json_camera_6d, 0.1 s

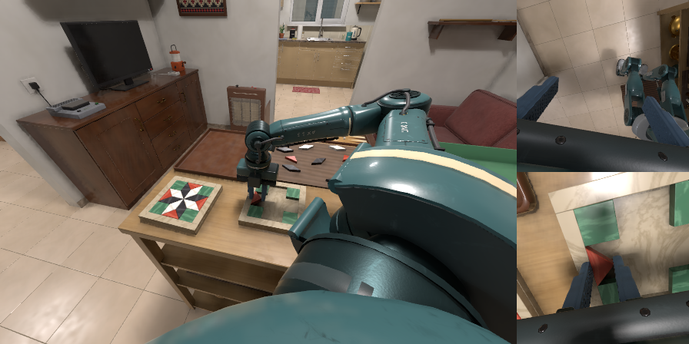R -3 74 583, -1 77 64, 97 15 -16, 28. L -436 226 -129, 0 76 64, 64 -49 59, 110. Base. Head -50 40. Camera 469, 0 -77 -64
{"right": {"position": [-0.003, 0.074, 0.583], "rotation": [0.224, -0.623, 0.749, 0.974, 0.154, -0.164], "gripper": 0.028}, "left": {"position": [-0.436, 0.226, -0.129], "rotation": [-0.767, -0.413, 0.491, 0.642, -0.495, 0.586], "gripper": 0.110}, "base": [0.000, 0.000, 0.000], "head": [-0.874, 0.700]}

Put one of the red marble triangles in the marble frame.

{"right": {"position": [-0.003, 0.074, 0.583], "rotation": [0.224, -0.624, 0.749, 0.975, 0.153, -0.164], "gripper": 0.018}, "left": {"position": [-0.436, 0.226, -0.129], "rotation": [-0.767, -0.413, 0.491, 0.642, -0.495, 0.586], "gripper": 0.110}, "base": [0.000, 0.000, 0.000], "head": [-0.874, 0.700]}
